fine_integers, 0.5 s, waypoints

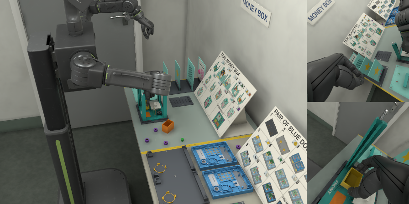R 365 77 49, -17 -15 -97, -2 99 -15, 38, tips 12 14 105, 19 64 105, 5 64 105, -9 36 47, -19 35 43. L 426 328 318, 1 0 -100, -88 48 0, 0, tips 11 -33 104, 16 -40 105, 5 -37 59, -8 -34 52, -18 -33 47. Base. Camera 130 -1380 1092, 15 80 -58, 98 -20 -2
36463,7676,4859,61,-29569,2313,3784,1229,1371,10453,1943,6396,10518,529,6434,10518,-863,3633,4715,-1852,3542,4284,42618,32797,31769,-15989,26967,-26,0,1061,-3256,10401,1623,-4028,10471,524,-3669,5868,-810,-3437,5220,-1772,-3303,4729,0,0,0

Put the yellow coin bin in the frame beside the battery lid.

36382,7799,4168,-107,-29625,2393,2279,1361,2961,10153,1901,5545,10350,457,5585,10327,-889,3570,4689,-1822,3547,4284,42617,32783,31773,-15983,26958,-23,0,1163,-3570,10354,1624,-4160,10474,523,-3670,5858,-814,-3443,5200,-1750,-3304,4726,0,1,1
